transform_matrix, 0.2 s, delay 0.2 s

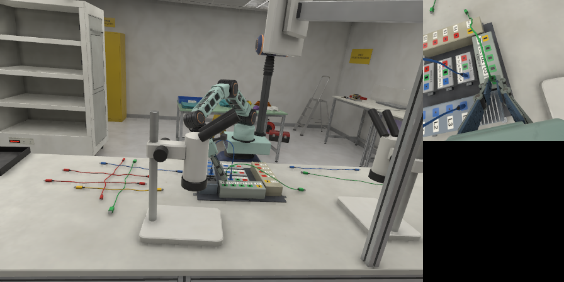R 573 -203 104, -1 50 -87, 100 0 -1, 15. Base. Camera 1641 -389 606, -95 11 -31, 9 99 8
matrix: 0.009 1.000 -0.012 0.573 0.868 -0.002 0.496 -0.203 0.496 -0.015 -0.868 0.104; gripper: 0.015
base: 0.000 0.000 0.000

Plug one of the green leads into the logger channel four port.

matrix: 0.009 1.000 -0.013 0.575 0.868 -0.002 0.497 -0.203 0.496 -0.015 -0.868 0.093; gripper: 0.000
